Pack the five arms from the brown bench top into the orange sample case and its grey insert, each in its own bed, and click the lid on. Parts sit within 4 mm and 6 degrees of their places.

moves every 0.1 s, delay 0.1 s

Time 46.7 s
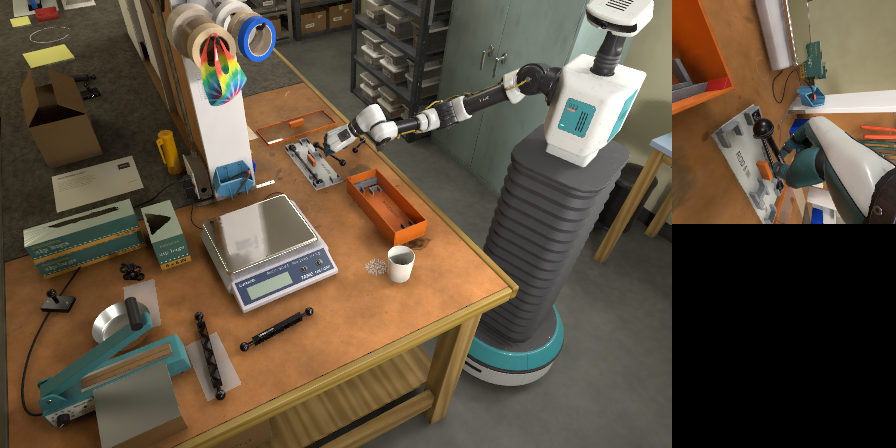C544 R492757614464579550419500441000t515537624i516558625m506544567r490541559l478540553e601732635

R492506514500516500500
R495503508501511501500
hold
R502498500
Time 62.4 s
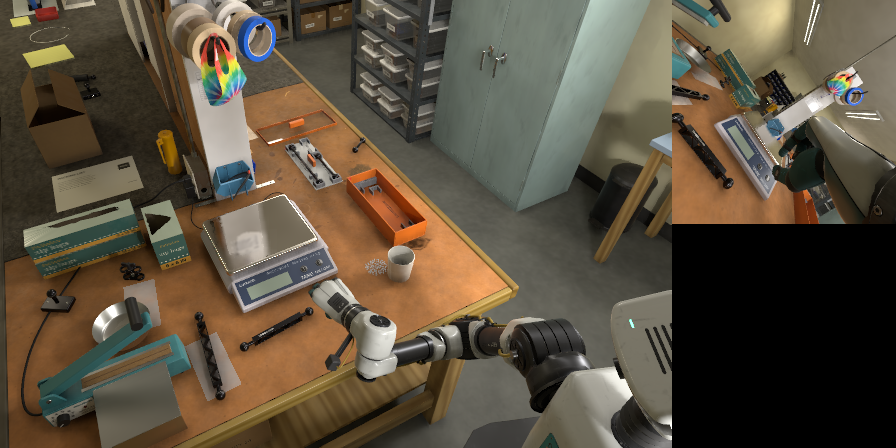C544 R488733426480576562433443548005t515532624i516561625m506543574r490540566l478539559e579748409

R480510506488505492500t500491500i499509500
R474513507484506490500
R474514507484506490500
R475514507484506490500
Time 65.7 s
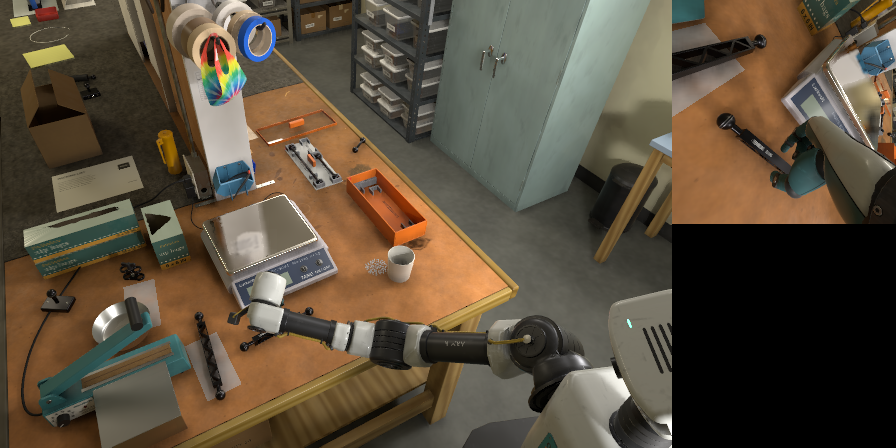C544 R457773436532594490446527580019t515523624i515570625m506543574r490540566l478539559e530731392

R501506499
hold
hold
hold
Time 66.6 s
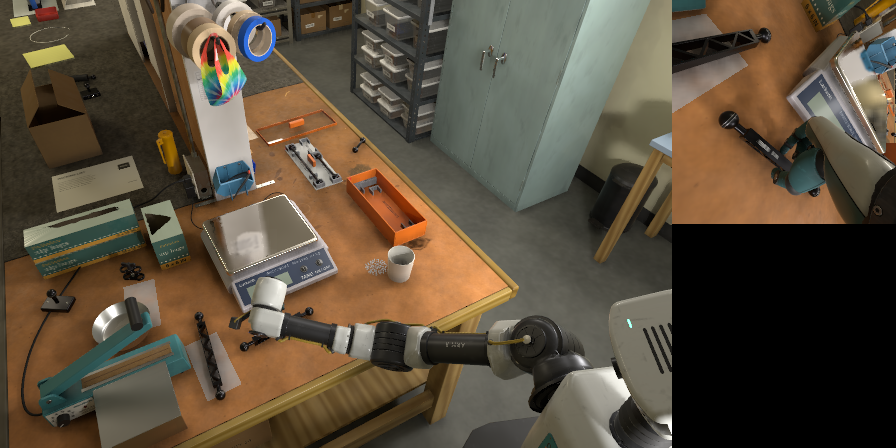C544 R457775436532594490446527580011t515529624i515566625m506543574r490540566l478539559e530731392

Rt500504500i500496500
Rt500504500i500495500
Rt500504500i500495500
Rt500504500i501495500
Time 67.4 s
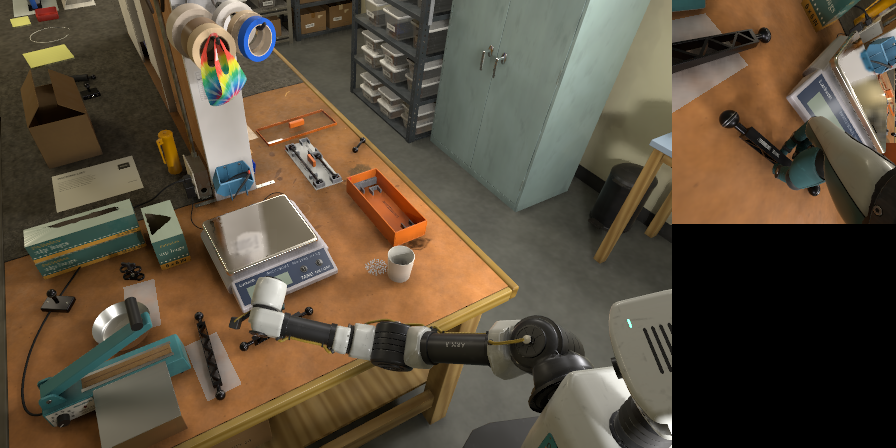C544 R457775437532594490446527580001t516535624i516559625m506544573r490540565l478539559e530731392

Rt500509497i501491497m500500497r500500497l501501497
Rt500506498i501493498m500500497r500500497
R502497499t500503499i500496499m500500497l500500498
Rm500500497r500500497l500500498
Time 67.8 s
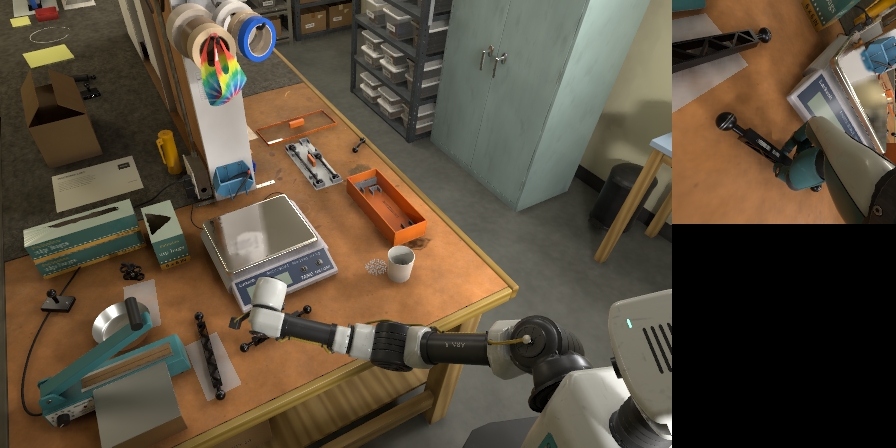C544 R457775436532594490446527580000t515535624i516558625m507544569r490540561l479540556e530731392

R502495499i500497499m500500497r500501498
R501482499m500500499
R501466499
R501452501500497500500
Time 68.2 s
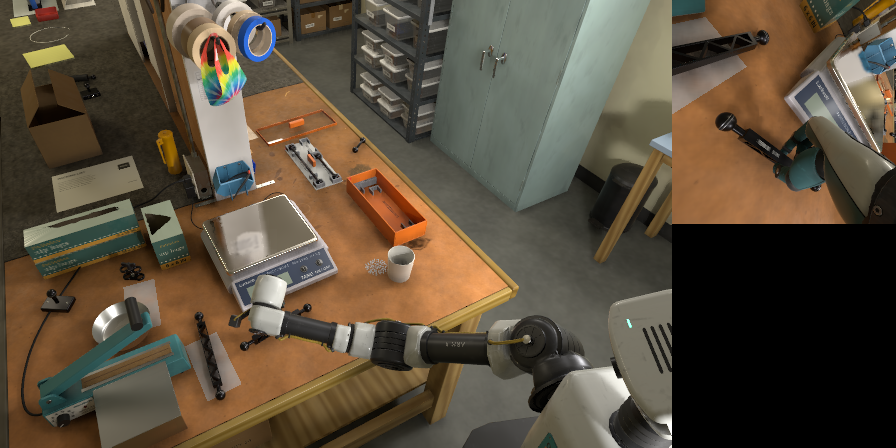C544 R457769437531594490446527580001t515535624i516558625m507544567r490541560l479540554e530730393

R502448504500494500500
R503449509500489500500t501505499i501495499
R504454512500484500500t501506498i501494498m500500499r500501499l500500499
R505459514500481500500t500507498i501493498m500501498r500501498l500501498
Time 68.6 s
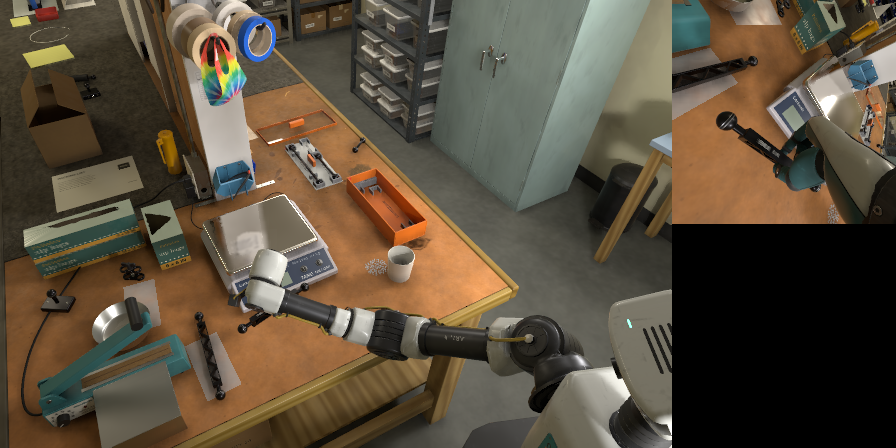C544 R458748441533594496433527569000t516535624i516558625m507544567r490542559l479540554e528725398

R504461514500480501500t500508498i501492498m500500497
R504462513500480501500t500509497i501491497m500500497r499501498l500501498
R504464513501482501500t501509498m500500497
R503476508501489500500m500501498r500501498
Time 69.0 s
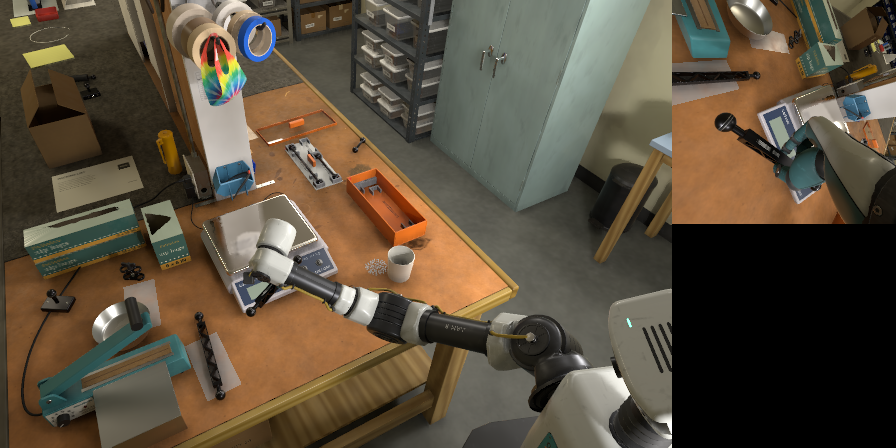C544 R459735447532595504418525551000t515536624i516557625m507544564r490542557l478541552e529718405

R502490502500496500500
hold
hold
R502498499
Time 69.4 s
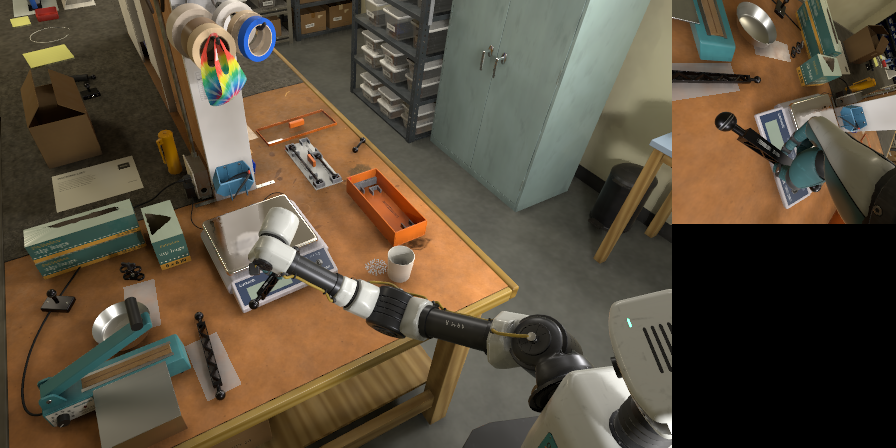C544 R459733447532595505416526548000t515536624i516556625m507545563r490543556l478541551e529717405

B499500500
B497499501
R502497499 B494497502
B490495503
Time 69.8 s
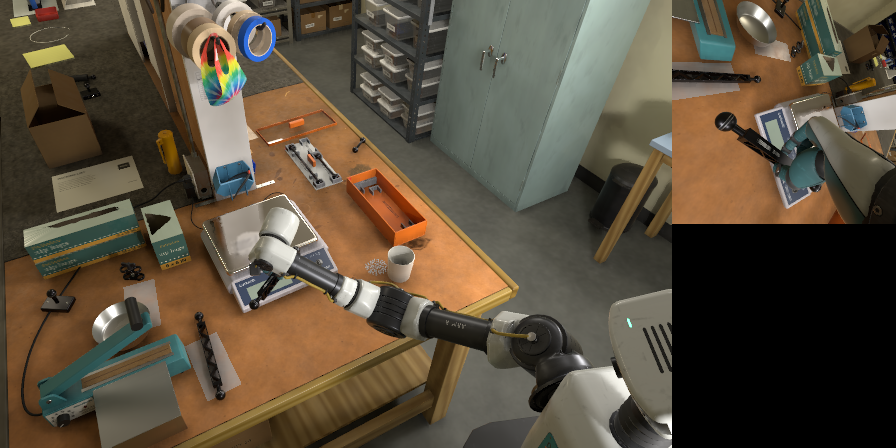C544 R459733447532595505416526548000t515536624i516556625m507545563r490543556l478541551e530717406

B487493504
B484491505
B480489507
B477488508
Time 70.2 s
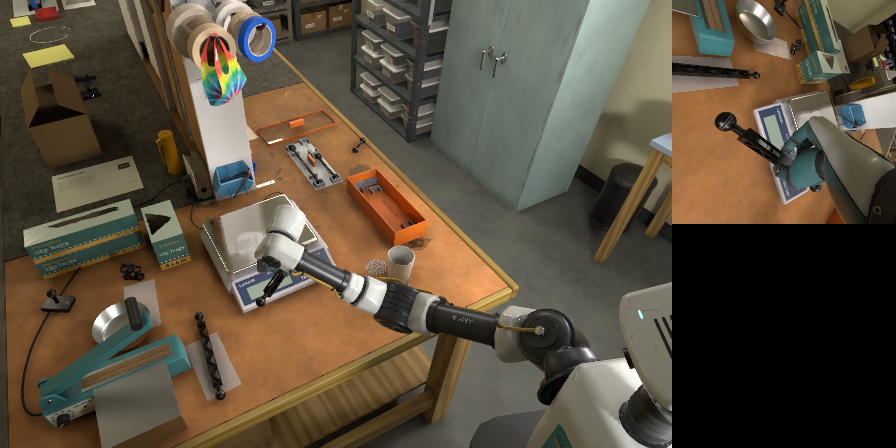C544 R464733450532595506415526546000t515536624i516556625m507545563r490543556l478541551e535717410

B474487508
B472485509
B469484510
B466483511
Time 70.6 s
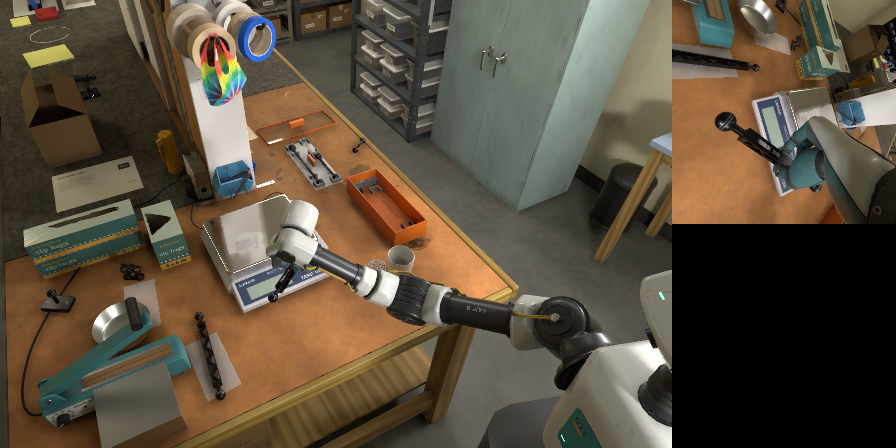C544 R471733454532595507414525544000t515536624i516556625m507545563r490543556l478541551e543717415

B463481512
B462479512
B460478513
B457478514
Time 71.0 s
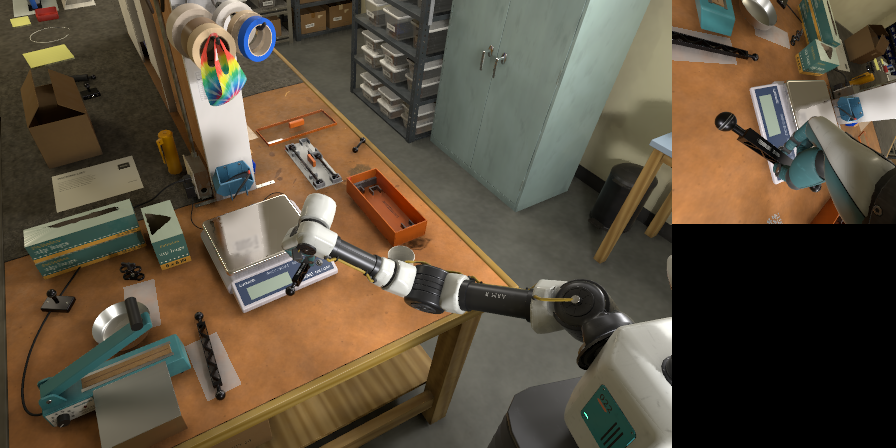C544 R481733460531595508412526541000t515536624i516556625m507545563r490543556l478541551e555717424

B456477514
B454476514
B453475515
Rt502509497i501493498l500500499 B452475516
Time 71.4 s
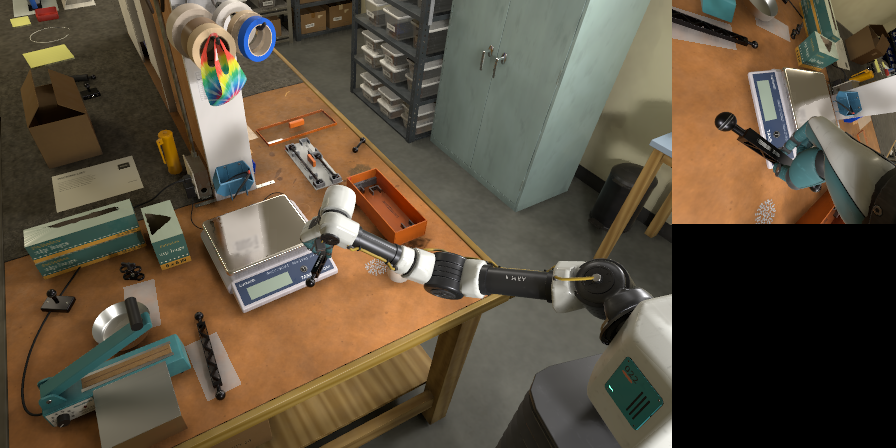C544 R493733467531595509411526537000t515536624i516556625m507545563r490543556l478541551e568717434

B452475516
B451474516
B451474516
B450473516
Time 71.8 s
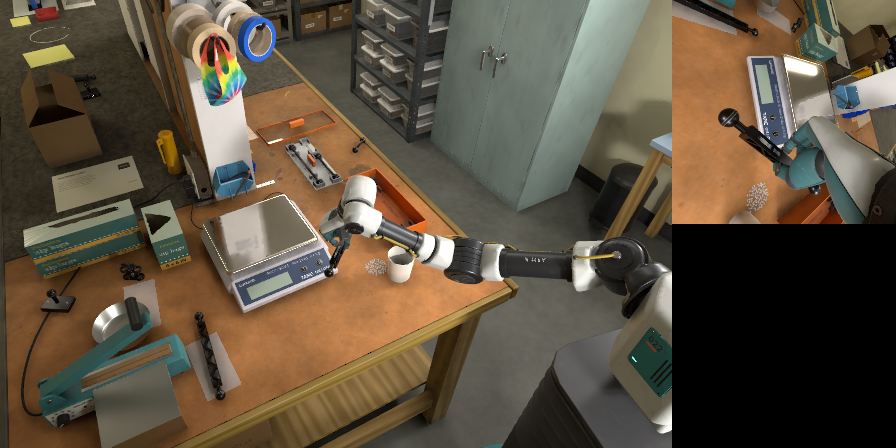C544 R505733475530595511409526533000t516537624i516557625m507545563r490543556l478541550e581717446

B451474515
B451474515
B452475516
B452475516
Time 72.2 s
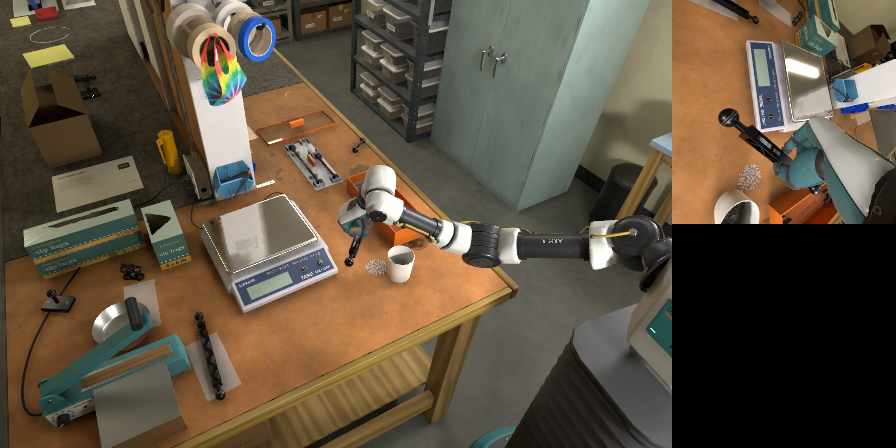C544 R517733485530595512408526529000t516537624i516557625m507545563r490543556l478541550e594717459

B453476515
B454476514
B457477514
B458477514
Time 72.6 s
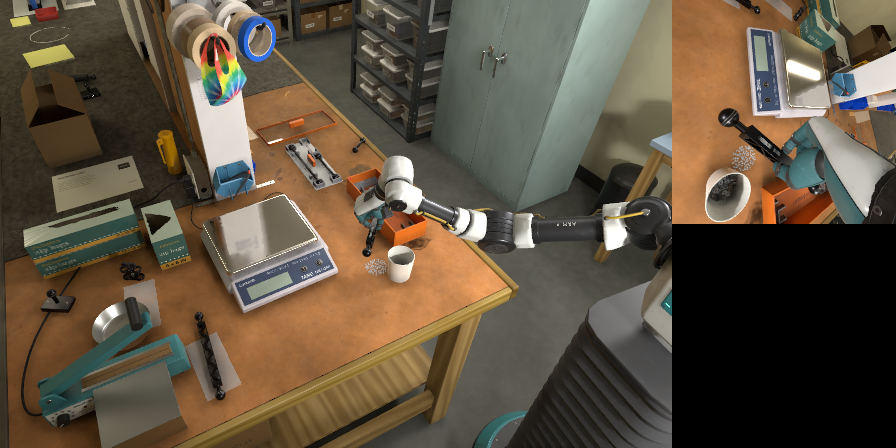C544 R527733494529595513407525525000t516537624i516557625m507545563r490543556l478541550e606717471

B460479513
B462480512
B464481511
Rt500507498 B467483511
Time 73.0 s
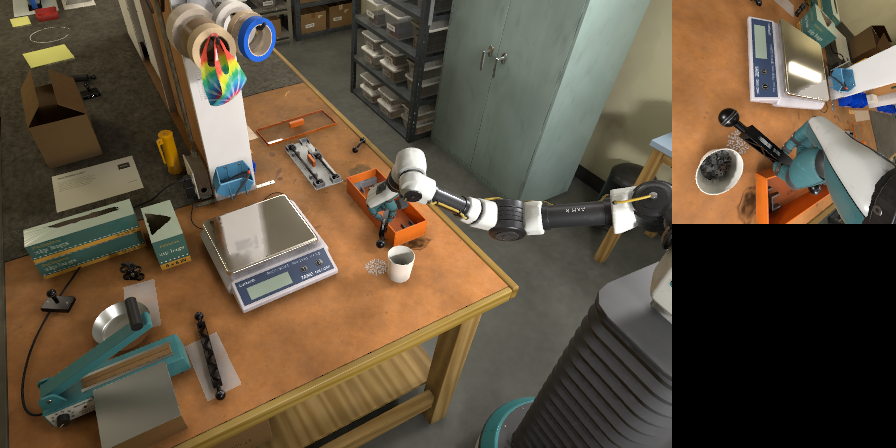C544 R536733502529595514406525521000t516537624i516557625m507545563r490543556l478541550e615717482

B470484510
B473486509
B475487508
B478489507
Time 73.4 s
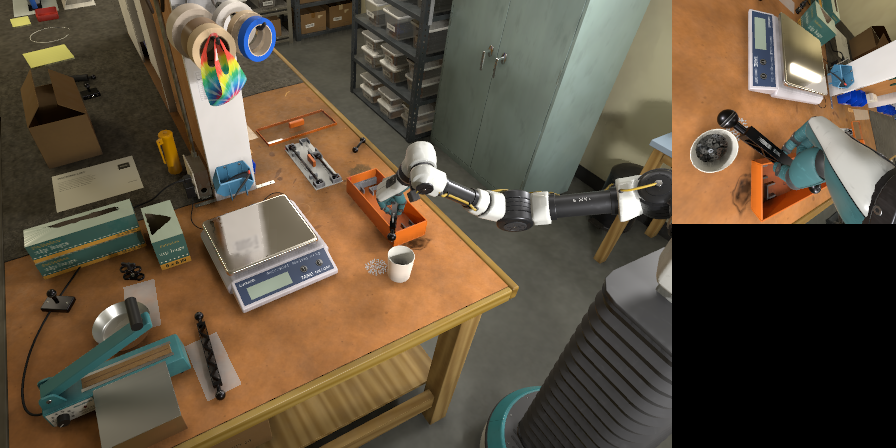C544 R542733508528595515405526519000t516537624i516557625m507545563r490543556l478541550e622717490

B481490506
B485492505
B488494504
B492496503
